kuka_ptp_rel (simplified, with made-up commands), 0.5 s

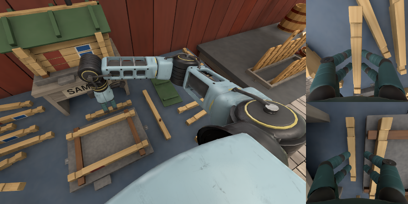R joints 72 24 -75 94 -110 97 76, 482 -57 876, 6 -1 -100, -98 18 -6, 28, tips 19 -22 131, 19 22 131, -19 22 131, -19 -22 131. L joints 106 82 -113 107 -90 82 -10, 425 411 880, 1 0 -100, 83 -55 1, 15, tips 19 15 130, 19 -17 130, -19 -16 130, -19 15 130. Torso joints 648. Base. Camera 113 -40 1338, 47 -33 -81, -57 -82 0

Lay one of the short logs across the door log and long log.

R: PTP_REL {A1 -1.05, A2 -0.23, A3 -1.05, A4 -1.73, A5 -1.49, A6 -2.05, A7 -1.27}
R: GRIP(28.4)
L: PTP_REL {A1 1.16, A2 -15.68, A3 0.35, A4 11.39, A5 2.71, A6 -1.90, A7 -6.64}
L: GRIP(0.3)
SET_torso({t1 1.2})
